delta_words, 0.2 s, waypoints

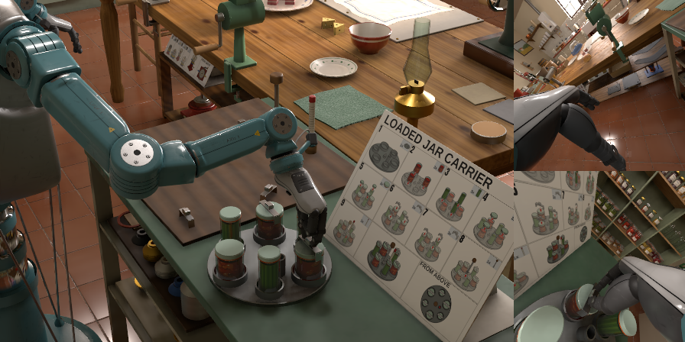R 90 931 1287, 0 100 0, 48 0 -88, 3, tips 15 36 124, 15 64 125, 6 45 63. L -548 899 2104, 0 100 0, -55 0 -83, 96, tips 15 12 123, 21 -106 124, 4 -106 125. Base. Camera 1036, -1 52 85, 100 1 0

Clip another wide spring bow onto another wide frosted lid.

R down 6 close 3t501509497i501492498m500500500
